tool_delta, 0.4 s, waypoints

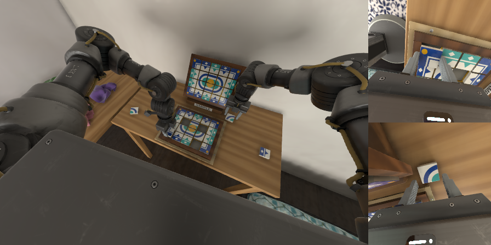R 280 586 424, 0 100 0, 88 0 -48, 58. L -83 577 316, 0 100 0, 42 0 91, 47. Base. Camera 1410, 0 84 54, 100 0 0

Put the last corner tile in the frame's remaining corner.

R500500520 L499500514500500500494 B500500500
